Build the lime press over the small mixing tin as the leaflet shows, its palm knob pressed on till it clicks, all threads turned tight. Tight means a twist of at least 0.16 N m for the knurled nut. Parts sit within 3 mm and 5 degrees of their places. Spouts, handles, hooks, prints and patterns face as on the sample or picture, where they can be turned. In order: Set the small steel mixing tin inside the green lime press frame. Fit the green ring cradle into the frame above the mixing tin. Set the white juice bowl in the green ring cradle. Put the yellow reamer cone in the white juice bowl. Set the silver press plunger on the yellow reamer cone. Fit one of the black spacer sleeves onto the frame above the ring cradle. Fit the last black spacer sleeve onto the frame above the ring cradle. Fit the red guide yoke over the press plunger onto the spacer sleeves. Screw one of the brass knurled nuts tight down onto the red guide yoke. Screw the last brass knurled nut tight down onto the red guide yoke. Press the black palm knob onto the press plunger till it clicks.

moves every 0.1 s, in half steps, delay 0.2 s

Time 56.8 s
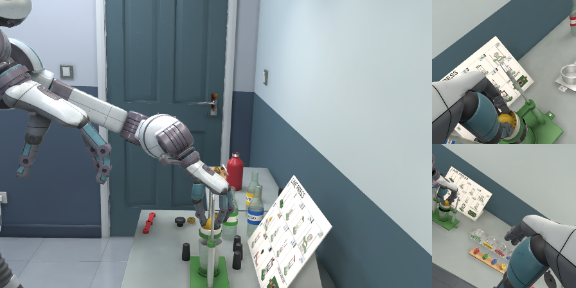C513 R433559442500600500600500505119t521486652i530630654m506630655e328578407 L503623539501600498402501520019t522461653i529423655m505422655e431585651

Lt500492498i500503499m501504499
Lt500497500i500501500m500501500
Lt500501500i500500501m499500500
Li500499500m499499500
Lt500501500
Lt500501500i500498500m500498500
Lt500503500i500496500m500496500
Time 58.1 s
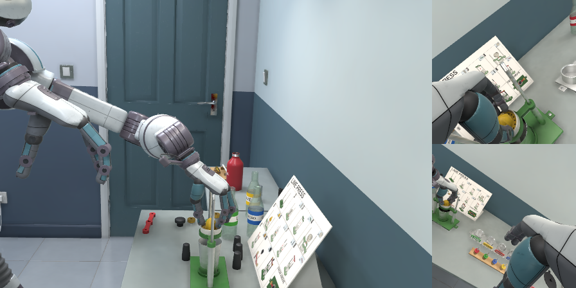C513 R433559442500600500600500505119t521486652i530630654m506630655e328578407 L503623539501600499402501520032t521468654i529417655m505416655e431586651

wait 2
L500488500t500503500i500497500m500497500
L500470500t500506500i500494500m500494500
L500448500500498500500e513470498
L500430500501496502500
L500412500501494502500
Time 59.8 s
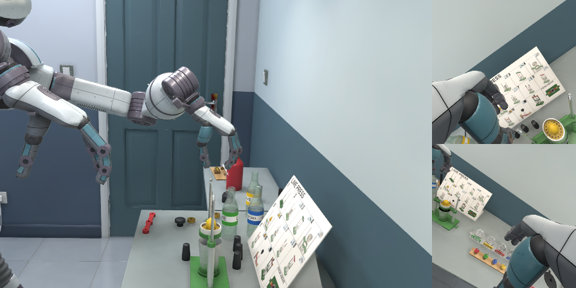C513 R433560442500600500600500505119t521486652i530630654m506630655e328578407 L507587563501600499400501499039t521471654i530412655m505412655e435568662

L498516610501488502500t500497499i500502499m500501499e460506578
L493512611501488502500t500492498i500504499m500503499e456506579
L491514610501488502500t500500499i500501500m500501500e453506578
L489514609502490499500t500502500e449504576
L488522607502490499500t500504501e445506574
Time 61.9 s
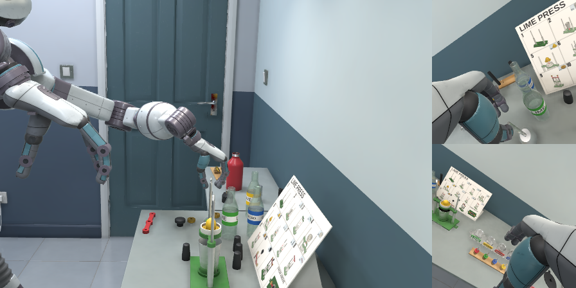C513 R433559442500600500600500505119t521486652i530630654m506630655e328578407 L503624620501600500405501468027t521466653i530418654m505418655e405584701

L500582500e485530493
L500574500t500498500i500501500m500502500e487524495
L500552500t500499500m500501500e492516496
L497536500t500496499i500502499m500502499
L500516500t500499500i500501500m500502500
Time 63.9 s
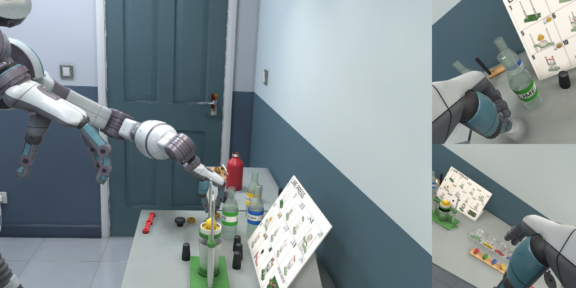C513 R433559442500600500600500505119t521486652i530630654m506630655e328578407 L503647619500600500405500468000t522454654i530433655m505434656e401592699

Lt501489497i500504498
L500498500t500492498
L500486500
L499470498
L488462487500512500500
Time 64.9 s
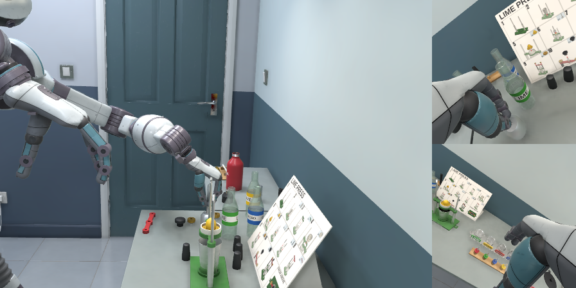C513 R433559442500600500600500505119t521486652i530630654m506630655e328578407 L498639614501600500402501481000t523450653i530435653m506433655e401589701

L433454420500518500500e520498480
L433454417500518503500e526498474
L438450417500520503500e531496468
L444448415500524503500e536492464
L453448411501528502500e541490458
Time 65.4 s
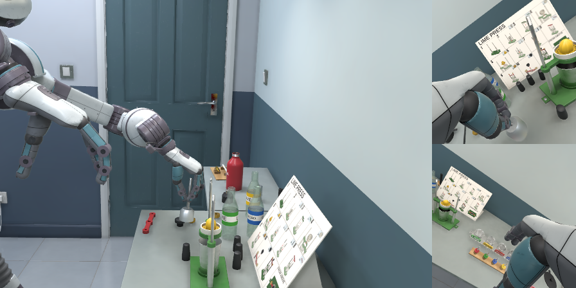C513 R433559442499600500600501505119t521486652i530630654m506630655e328578407 L481627593501600500400501499000t523449652i530435653m505434655e405588698

L468442407500530500500e548484451
L487440406498532501500e554478444
L508438408498534501500e555470443
L535438416500536500500
L557442422500534500500
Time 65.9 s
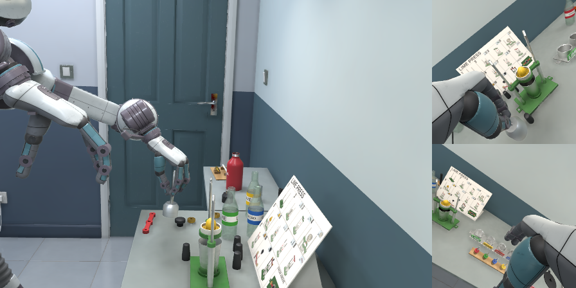C513 R433559442499600500600501505119t521486652i530630654m506630655e328578407 L471615573501600500402501521000t523449652i530435653m505434655e416585686

L574448432498528501500
L583448438498522501500
L590452443497520500500
L588454444497520500500e538460440
L578462451499524498500e531462448
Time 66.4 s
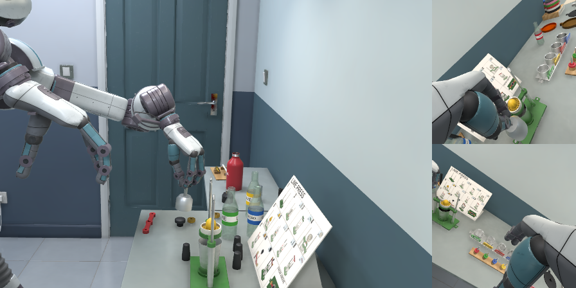C513 R433559442499600500600501505119t521486652i530630654m506630655e328578407 L485599551500600501413500549000t523449652i530435653m505434655e429575670

L565472461499526498500e524470458
L539496479499520498500
L516516496
L504516502
L500508503499500498500
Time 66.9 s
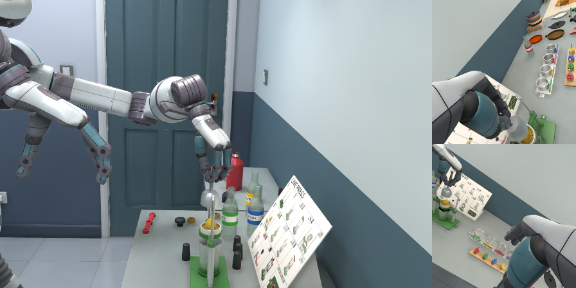C513 R433560442499600500600501505119t521486652i530630654m506630655e328578407 L502591539500600501424499565000t523449652i530435653m505434655e437567657

hold
L500500500
L500502500499500498500
L497514502499500488500
L492528503498500480500
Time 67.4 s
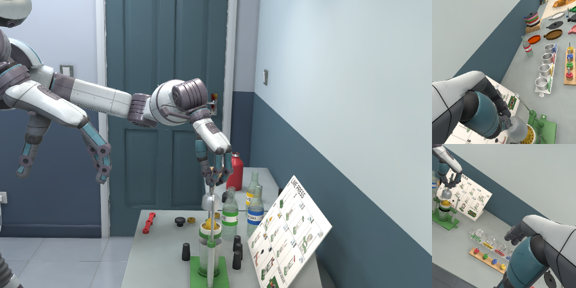C513 R433559442500600500600500505119t521486652i530630654m506630655e328578407 L503593540501600500425500566000t523449652i530435653m505434655e436569658

L492532503498500484500
L496528501500500493500
L497522500
L500520500
L498520501
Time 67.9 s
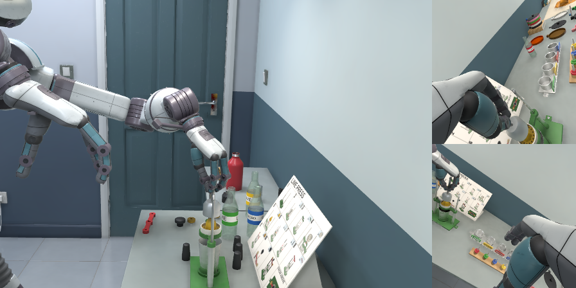C513 R433559442500600500600500505119t521486652i530630654m506630655e328578407 L502598540511599499425509566000t523449652i530435653m505434655e433574661

L498524501
L498528501
L500530500
L500528500
L500520500
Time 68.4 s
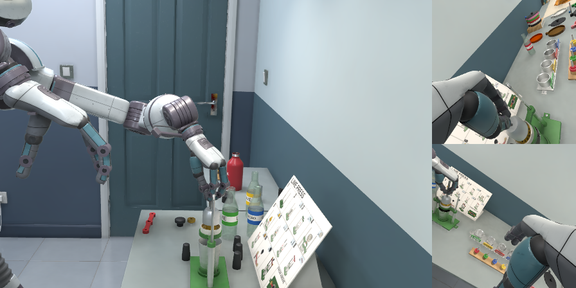C513 R433559442500600500600500505119t521486652i530630654m506630655e328578407 L502605540511599499425509566000t523449652i530435653m505434655e432577662

L500510500
hold
hold
hold
Lt499495498i500501499m501502498
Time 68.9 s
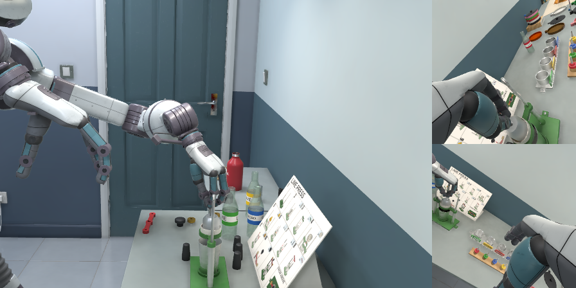C513 R433559442500600500600500505119t521486652i530630654m506630655e328578407 L502610540511599499425509566000t523449652i530435653m505434655e431580662

Lt499504500i500495500m500496499
Lt499509501i500491501m500492500
Lt499510502i500491502m500493500
Lt499507501i500492502m500494500
Li500494502m501497500
L500500500i500496501
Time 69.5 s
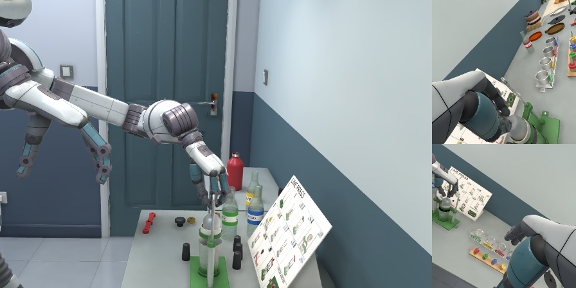C513 R433559442500600500600500505119t521486652i530630654m506630655e328578407 L502609540511599499425509566009t522456653i530428654m505426655e431580662

Li500501500m500501500
hold
hold
L500486500t500504500i500497499m500497500e502486503
L500470500t500505500i500495499m500495500e507478503
L500450500t500505500e511472502
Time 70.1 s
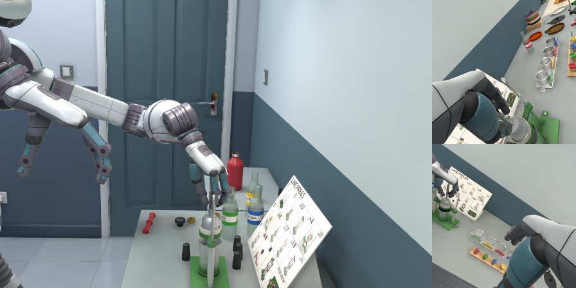C513 R433559442500600500600500505119t521486652i530630654m506630655e328578407 L502609540511599499425509566014t521459653i530424655m506425654e431580662

L498442501e512472499
L500430500e513464498
L500428500e514462495
L500430500500496500500e515464494
L502430503500492500500t500502500i500498500m500498500e514462492
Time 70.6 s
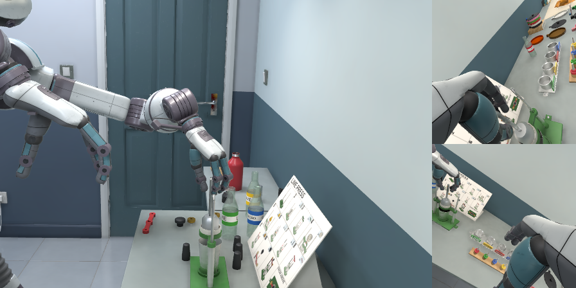C513 R433559442500600500600500505119t521486652i530630654m506630655e328578407 L501599540511599499425509566024t521464653i530420654m506420654e434572662

L511448515500480503500t500505500i500495500m500495500
L522474534500470503500m500495500
L539504561500466503500
L554516582501470502500
L561528592500474503500
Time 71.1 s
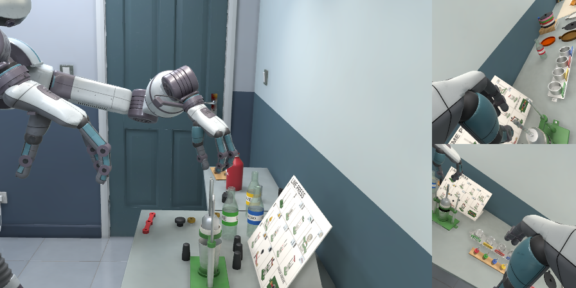C513 R433559442500600500600500505119t521486652i530630654m506630655e328578407 L503583543510600500417508556032t521468653i530416654m506416654e436565661

L559530593500478503500e483504542
L558532591500480500500e483504542
L558530591500478500500e484504536
L557534590500474500500
L559534588500472500500
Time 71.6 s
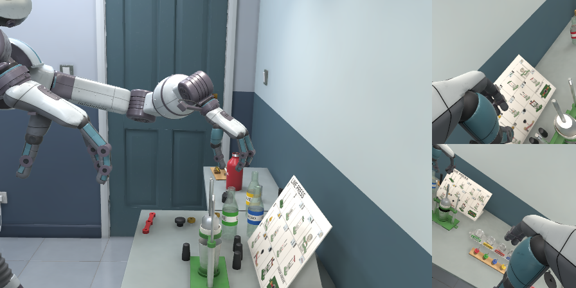C513 R433559442500600500600500505119t521486652i530630654m506630655e328578407 L518589566507600502407506535034t521469653i530415654m506415654e432567670

L557538590500472503500
L557536590500472503500
L556536588500472500500e492502513
L556540588500472500500e494502512
L556540588500470500500e495504506
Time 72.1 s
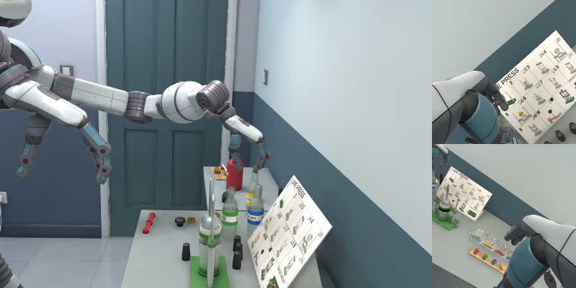C513 R433559442500600500600500505119t521486652i530630654m506630655e328578407 L532598589505600502401504512034t521469653i530415654m506415654e429570676

L556542588498470501500e498508501
L557540587500472500500e500506497
L557542587500474500500e503504493
L557542587500476500500
L556542588500476500500
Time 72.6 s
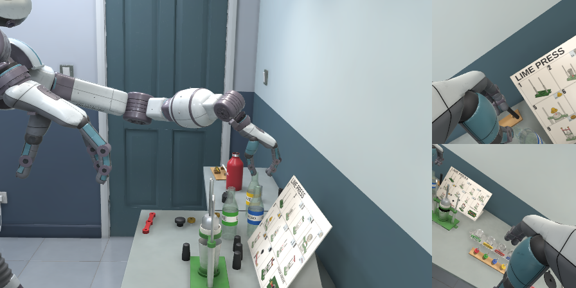C513 R433559442500600500600500505119t521486652i530630654m506630655e328578407 L547608612502600502401503486034t521469653i530415654m506415654e428571677

L555544586499478498500
L556544585499480498500
L556544585499480498500
L554544582500476500500
L546538568500472500500e525484452
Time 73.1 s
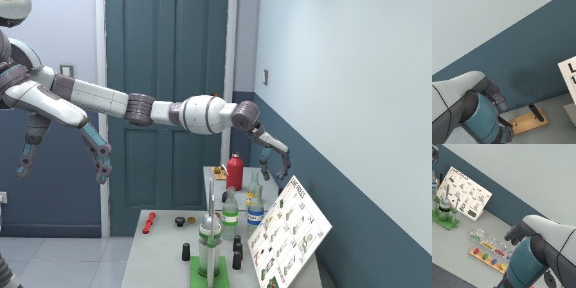C513 R433559442500600500600500505119t521486652i530630654m506630655e328578407 L560618632501600501405501468034t521469653i530415654m506415654e430571673

L536530550499470498500e524482451
L520526528500478497500
L509520509502488499500
L500514500
L500504497502498499500
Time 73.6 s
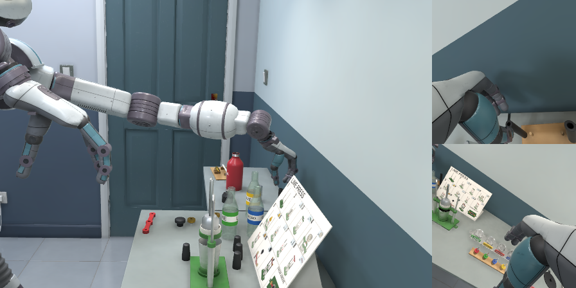C513 R433559442500600500600500505119t521486652i530630654m506630655e328578407 L571629650500600499415499447034t521469653i530415654m506415654e435569661

hold
hold
hold
hold
L500512500
L500526500
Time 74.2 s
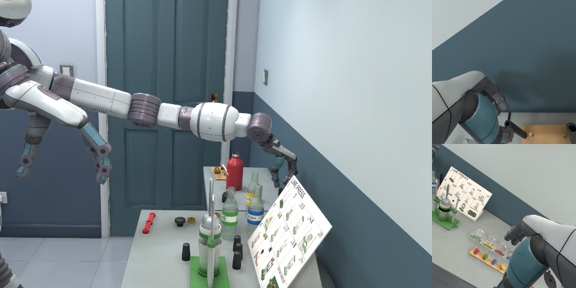C513 R433559442500600500600500505119t521486652i530630654m506630655e328578407 L571631650501600500417500445034t521469653i530415654m506415654e435569660

L500550500
L500564500
L499570498
L499560498t500498500m500502500
L500540500t500497500i500503500m500504500
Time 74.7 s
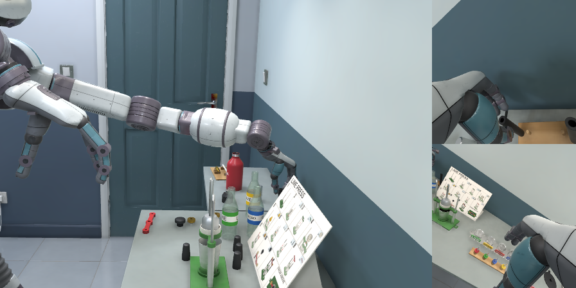C513 R433559442500600500600500505119t521486652i530630654m506630655e328578407 L572639650500600500417500445034t521469653i530415654m506415654e435572656

L500528500
L500516500i500503500
Lt500497500i500501500
Lt500500501
Lt500499500m500501500
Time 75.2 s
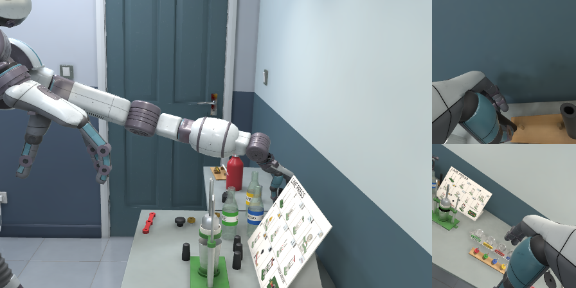C513 R433559442500600500600500505119t521486652i530630654m506630655e328578407 L571650650500600500417500445028t521466653i530417654m506418654e436575651

L498500501
Lt500496500i500503500m500505500
Lt500496500
Lt500496500i500503500m500505500
Lt500495500i500504500m500505500
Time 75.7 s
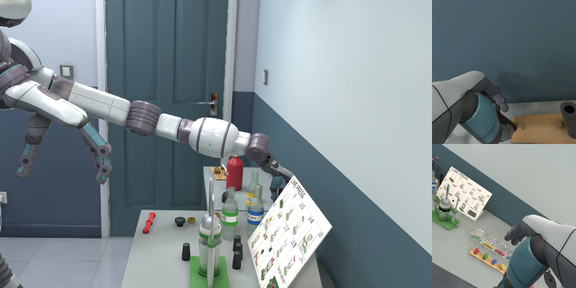C513 R433559442500600500600500505119t521486652i530630654m506630655e328578407 L571650650501600500417500445025t521464653i530418654m506420654e435576652

Lm500505500
Lt500496500i500504500m500505500
Lt500495500i500504500m500505500
Lt500501500m500500499
Li500504500m500499499
